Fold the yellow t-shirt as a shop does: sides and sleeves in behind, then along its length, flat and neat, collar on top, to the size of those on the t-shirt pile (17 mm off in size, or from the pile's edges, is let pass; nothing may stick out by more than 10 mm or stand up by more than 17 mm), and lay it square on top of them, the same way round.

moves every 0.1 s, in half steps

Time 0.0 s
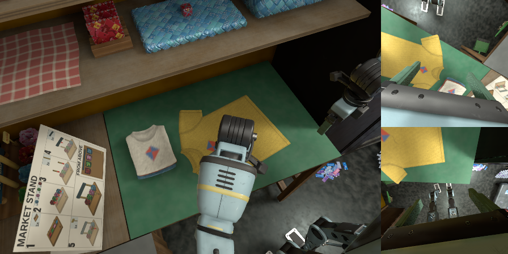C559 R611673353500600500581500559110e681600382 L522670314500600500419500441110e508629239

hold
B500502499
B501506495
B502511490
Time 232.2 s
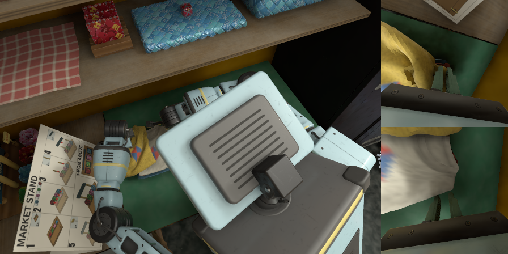C559 R468734385488594532467465588020e548670390 L422728371487594531466466588008e436685277

hold
hold
hold
hold
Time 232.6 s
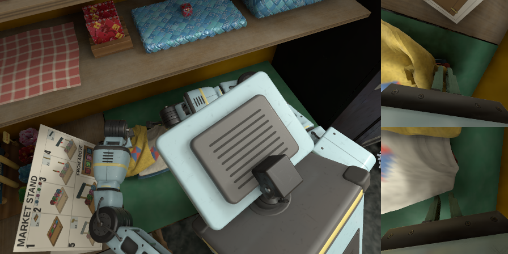C559 R468734385488594532467465588020e548670390 L422728371487594531466466588008e436685277

hold
hold
hold
hold
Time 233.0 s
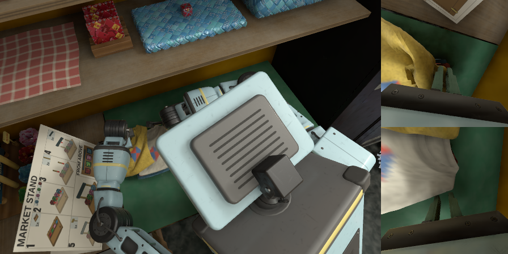C559 R468734385488594532467465588020e548670390 L422728371487594531466466588008e436685277

hold
hold
hold
hold
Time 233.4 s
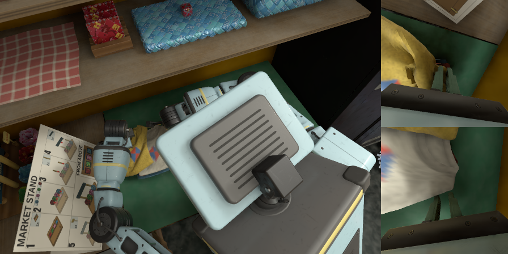C559 R468734385488594532467465588020e548670390 L422728371487594531466466588008e436685277

hold
hold
hold
hold
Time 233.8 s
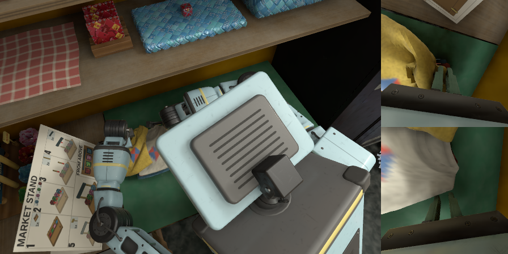C559 R468734385488594532467465588020e548670390 L422728371487594531466466588008e436685277

hold
hold
hold
hold
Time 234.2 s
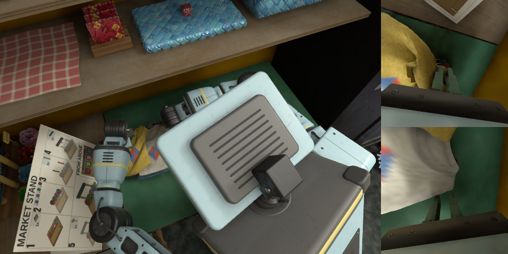C559 R468734385488594532467465588020e548670390 L422728371487594531466466588008e436685277

hold
hold
R506494499 L504492501
R512486501 L501480498
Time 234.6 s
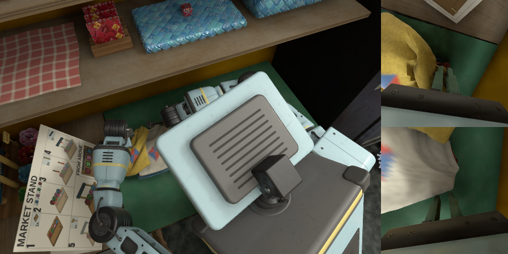C559 R469733385488594532467465588020e549669390 L422727371488594531466466588008e435684277

R517478501 L497468498
R520474500 L494462495
R518468496498500499500 L492460494
R516462492 L493458492
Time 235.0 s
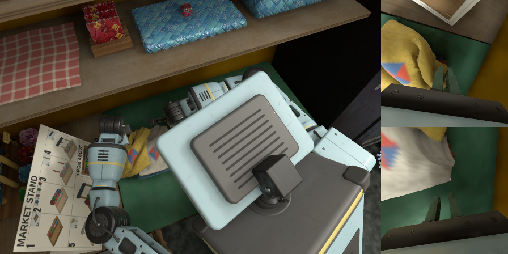C559 R472727384488594532466466588020e552666392 L421719370488594532466466588008e435681276

R517456488498500499500 L493456489
R515452484497500498500 L493456489
R511454483497500498500 L493462489
R508460486496500499500e501474498 L495470491
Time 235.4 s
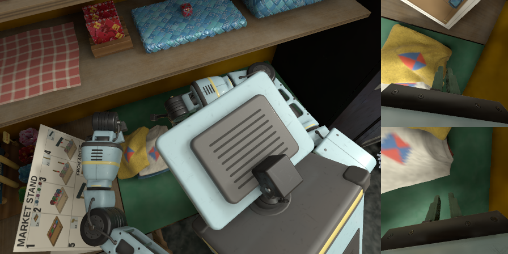C559 R475716381489595530466468589020e554662393 L420710367488594532466466588008e433677275

R505478491 L496484495
hold
hold
L500500500
L500500500
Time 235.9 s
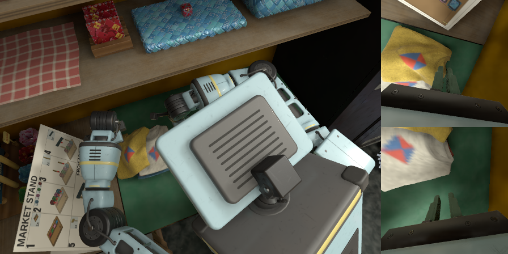C559 R476715380489595529466469589020e555659393 L419708367488594532466466588008e433676275

hold
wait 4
R502502494498500499500
R503504487497500498500
R506510476492500497500
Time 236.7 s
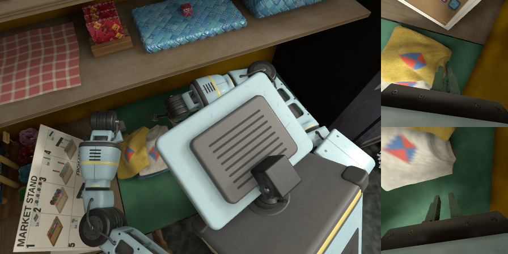C559 R476715378490596527466471589020e554660393 L419708367488594532466466588008e433676275

R508514466488500496500
R509520459484500495500
R508526453481500493500
R508532453481500493500
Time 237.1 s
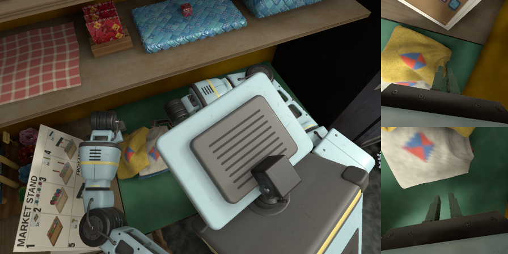C559 R478720369495599515465484592020e553663393 L419708367488594532466466588008e433676275

R507534458481500493500
R507536465481500493500
R505538471482500494500
R502534481488500496500
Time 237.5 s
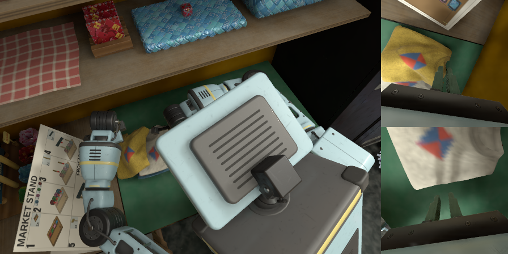C559 R479728362500600501464499593020e551670392 L419708367488594532466466588008e433676275

R497530490e494512495
R496526495
R494522498
R494516501
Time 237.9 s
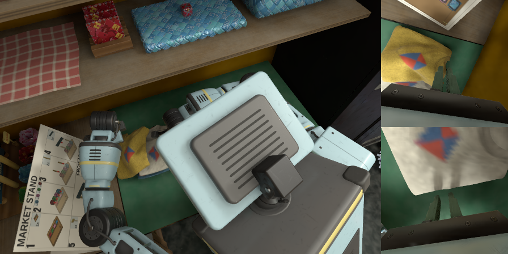C559 R479733361500600500464500593020e550672391 L419708367488594532466466588008e433676275

R492504501
R489500501
R489500501
R488500503
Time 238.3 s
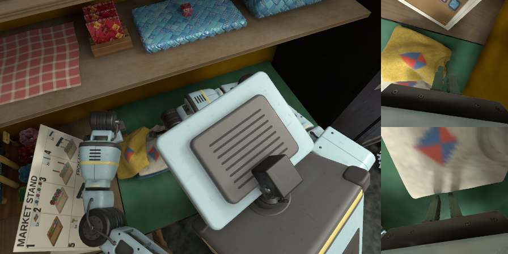C559 R476734361500600500464500593020e549673390 L419708367488594532466466588008e433676275

R488500503
R489500501
R490500503
hold
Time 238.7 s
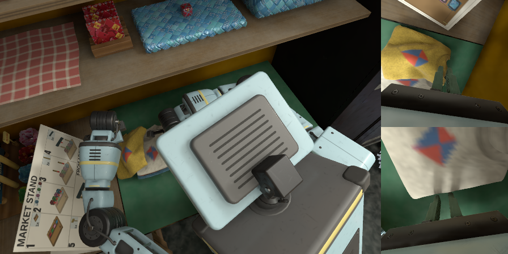C559 R474734362500600500464500593020e547673389 L419708367488594532466466588008e433676275

R497500500
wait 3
R502498501500500500525 L500500497500500500536
R503498502 L502498491
R508496503 L501496483498500499500
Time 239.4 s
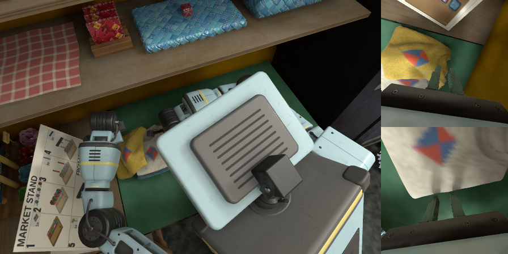C559 R474733362500600500464500593034e547673389 L420708366488594532466466588027e432676274

R510492503 L500496474496500499500
R509484502 L501496466494500498500
R506478499 L503496460494500498500
R501466496 L501498456492500497500
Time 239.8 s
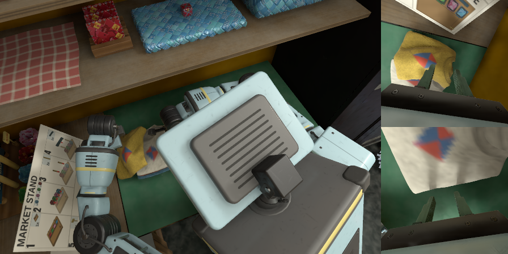C559 R476730362500600500464500593045e549671390 L420707359489595528466470589044e430676269

R497458490503500500500 L503500457492500497500
R491450485506500502500e489466491 L503500457492500497500
R487448480506500502500e483466487 L503500457492500497500
R485454481506500502500e484468485 L506500456492500497500
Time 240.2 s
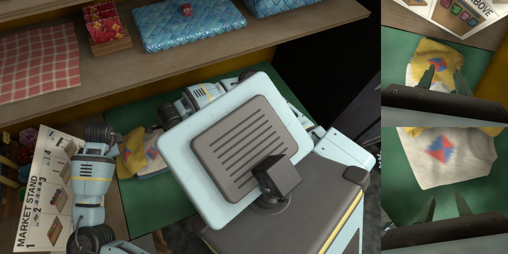C559 R474720359499600504465496593045e547665389 L420707349491597523465476590044e427676263

R482464481506500502500 L505504458494500498500
R476468479506500502500 L505508458494500498500
R471474475506500502500 L507512458492500497500
R465474473506500502500 L507512458492500497500
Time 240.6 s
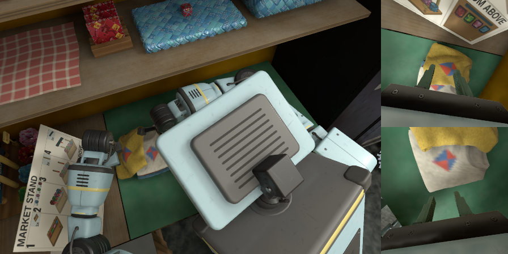C559 R469712355497600508465491593045e541660384 L422709340493598518465480591044e425677256

R462478471506500502500 L505514458492500497500
R464484475506500502500 L504512465495500496500
R470488480505500504500 L505510474495500496500
R480494487 L503508482
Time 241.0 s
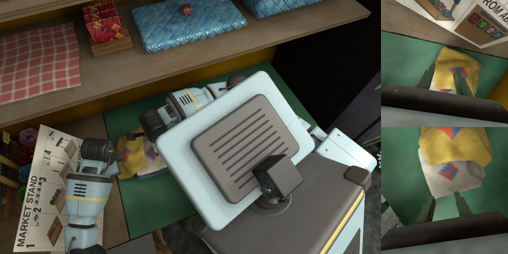C559 R462709349496599512465487593045e534658377 L423711332495599514464485592044e424678250

R486498492502500501500 L503506490
hold
hold
hold
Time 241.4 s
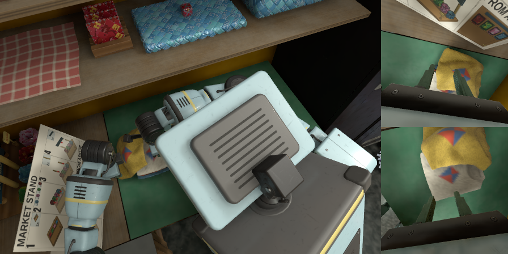C559 R460708348495599513465486593045e533658375 L423712331495599513464486592044e423679249

hold
L499504502499502502500
L496512502497504500500
L494522505498506499500
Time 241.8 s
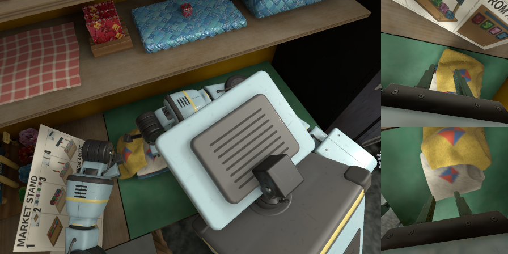C559 R460708348495599513465486593045e533658375 L423714331495599512466487593044e424679249

L491532508498510499500
L489542511498512499500
L487550513500514500500
L488552509500512500500
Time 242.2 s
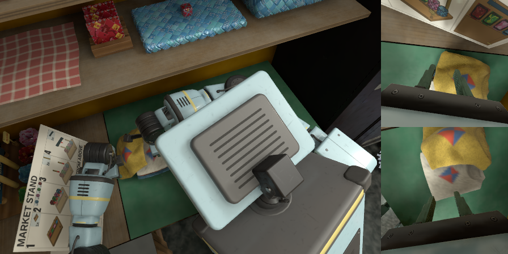C559 R460708348495599513465486593045e533658375 L420724334497599512475488596044e424683251

L491552505500510500500
L494550505500510500500
L496548505500510500500
L498544503
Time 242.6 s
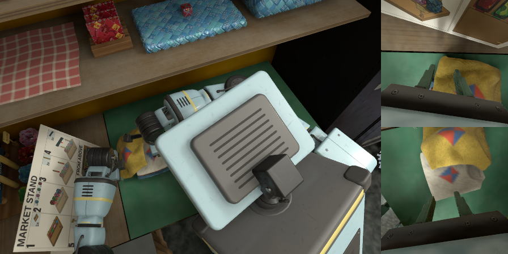C559 R460708348495599513465486593045e533658375 L419734335498599512482488598044e425687251

L498540503
L499534502500502500500
L500528500
L500524500
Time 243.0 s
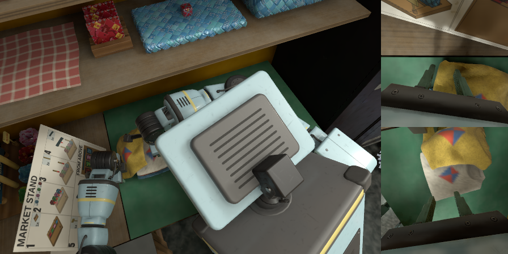C559 R460708348495599513465486593045e533658375 L419742335499599512483488598044e426691252

L500518500
L500510500
L500506500
hold
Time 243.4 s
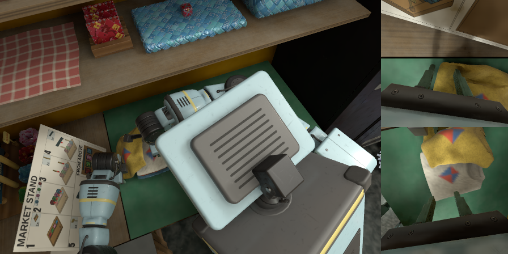C559 R460708348495599513465486593045e533658375 L419743335498599512483488598044e427692252

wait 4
L498502499
L500504500
L500504500
hold
hold
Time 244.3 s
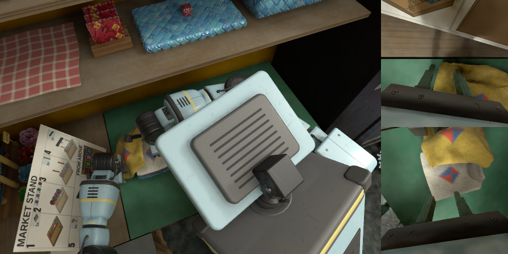C559 R460708348495599513465486593045e533658375 L419744335498599512483488598044e427692251

L500502500499500502496
hold
L500502500500500500496
L500502500500500500496
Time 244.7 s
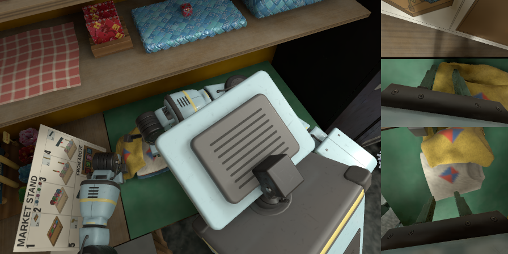C559 R460708348495599513465486593045e533658375 L419744335498599512483487598037e427692252

L498502499500500500496
L501502498498500499496
L501502498498500499496
L500502500500500500496
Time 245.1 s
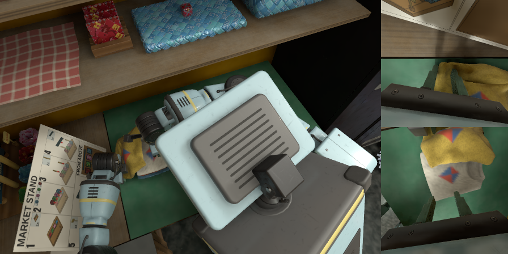C559 R460708348495599513465486593045e533658375 L419744335498599512483488598029e427692251

L500502500500500500496
L501502498498500499496
L501502498498500499496
L500504500500500500496
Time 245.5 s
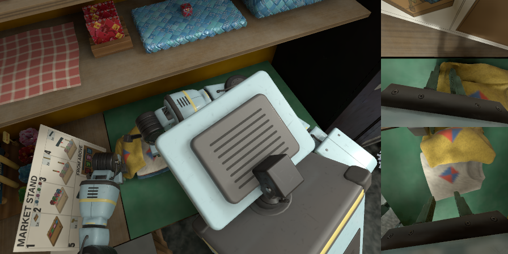C559 R460708348495599513465486593045e533658375 L419744335498599512483488598022e427692251

L500504500500500500496
L500504500499500502496
L500504497497500500496
L501504498498500499496
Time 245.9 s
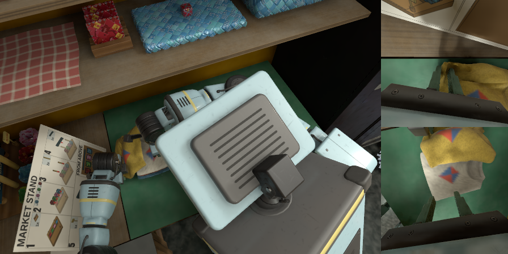C559 R460708348495599513465486593045e533658375 L419744335498599512483488598016e427692252

L500504500500500500496
L500504500500500500496
L500504500498500499496
hold
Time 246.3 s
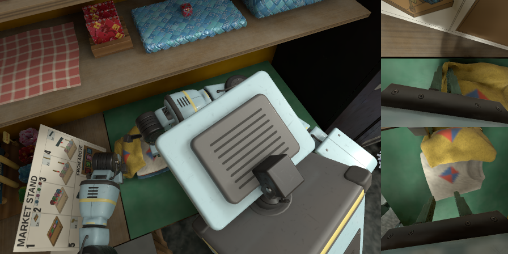C559 R460708348495599513465486593045e533658375 L419743335498599512483488598012e427692252

L500506500500500500497
hold
hold
hold
L500506500498500499497
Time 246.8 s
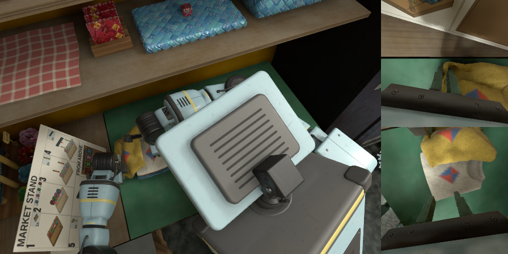C559 R460708348495599513465486593045e533658375 L419743335498599512483487598011e427692251

L500506500498500499506
L501506498500500500506
hold
L500506500
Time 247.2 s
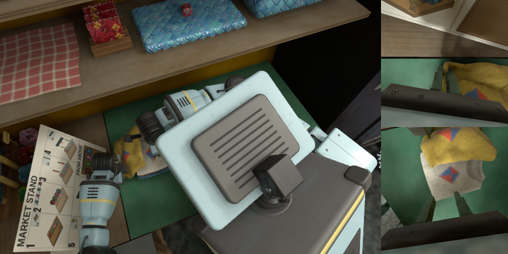C559 R460708348495599513465486593045e533658375 L419743335498599513483487598009e427692251

hold
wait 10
R498500499 L500502500
R496500499 L501498498
R491500498 L501492498500498500500
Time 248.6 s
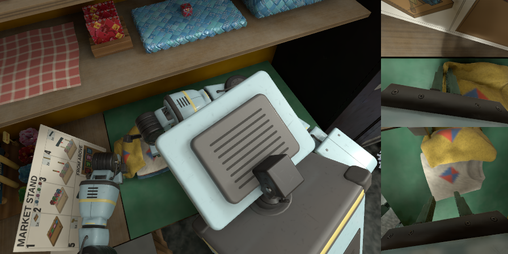C559 R460708348495599513465486593045e532658375 L419743335498599512483487598009e427692251

R488502496 L500484500500496500506
R485502493 L498476499500496500506
R482504494 L498468496502496501506
R481504495 L496466495502494501500
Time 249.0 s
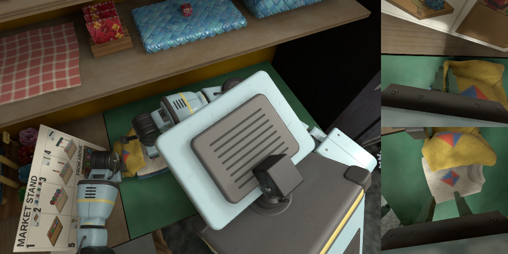C559 R457709347495599513465486593045e530658372 L418738335497599513480487597007e426690250

R482506494 L495466496503494500506
R482508494 L494466495503494500500
R481508495 L492468491503492500500
R479510494 L489468491503490500500
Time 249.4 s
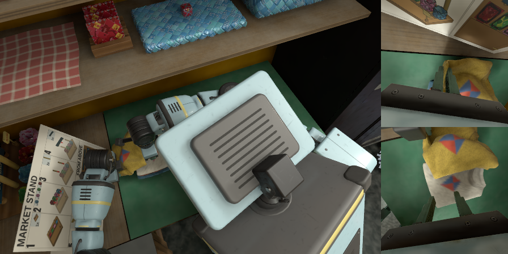C559 R453710345495599513465486593045e527660368 L417731333496599514475485596007e425687249

R482510494498500499500 L487470490502492501500
R484510495 L487474490502492501500
R487508497497500500500 L489480491502494501500
R492506497 L492486494502496501500
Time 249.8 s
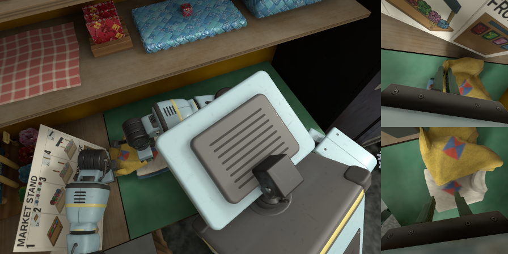C559 R449712344496599512465488593045e524661365 L414725331495599516469484594007e424685247

R496504499 L495492496502496501500
hold
hold
hold
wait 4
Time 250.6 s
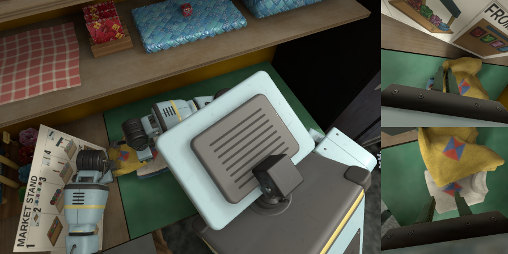C559 R448713344495599511465488593045e524662364 L414724331494599516468483593007e424684246

R496502499
R490506497499500502500
R484514495498498506500
R478520493498498509500
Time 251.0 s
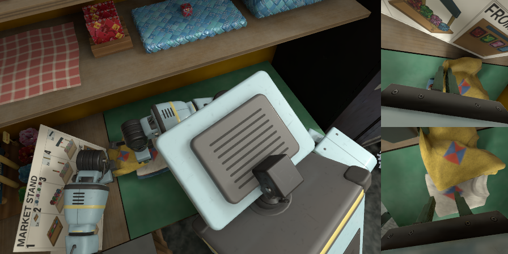C559 R446715343492599510464488593045e523663363 L414724331494599516468483593007e424684246

R478526493497498508500e496510495
R478530493495498509500 Le497494498
R481530495497500508500
R485530496499500504500
